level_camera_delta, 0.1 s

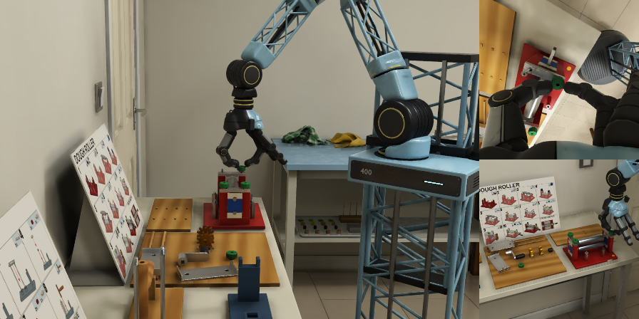R 15 409 1796, 0 100 0, 91 0 41, 18, tips 0 -23 159, 30 125 157, 0 18 160, -30 125 157. Base. Camera 1404, 0 21 98, 100 -2 0

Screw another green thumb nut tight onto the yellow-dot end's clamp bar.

R501501500500500500497t500498500i500500500m500495500r500500500 B500500500
